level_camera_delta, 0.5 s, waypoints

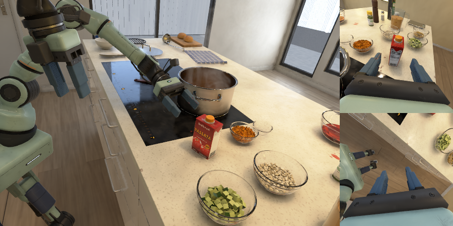R -196 221 438, 20 98 3, 93 -18 -33, 50. L 82 359 639, 63 37 -68, -73 -1 -68, 80. Camera 479, 4 51 86, 100 -8 0

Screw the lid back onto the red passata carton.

done
